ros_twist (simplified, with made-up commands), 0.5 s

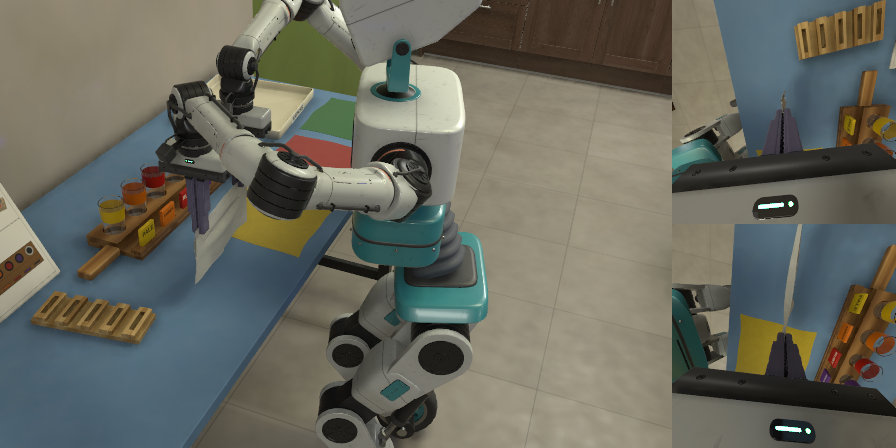R 383 47 169, 0 0 -100, 98 -20 0, 2. L 421 233 169, 0 0 -100, 98 -20 0, 2. Base. Camera 92 1388 961, 5 -83 -55, -100 -9 4

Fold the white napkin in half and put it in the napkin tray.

right_twist: {linear: {x: -0.009, y: -0.130, z: 0.009}, angular: {x: -0.02, y: 0.01, z: 0.25}}
right_gripper: {position: 0.003}
left_twist: {linear: {x: -0.057, y: -0.122, z: 0.010}, angular: {x: 0.00, y: 0.00, z: 0.26}}
left_gripper: {position: 0.004}
cmd_vel: {linear: {x: 0.000, y: 0.000}, angular: {z: 0.000}}
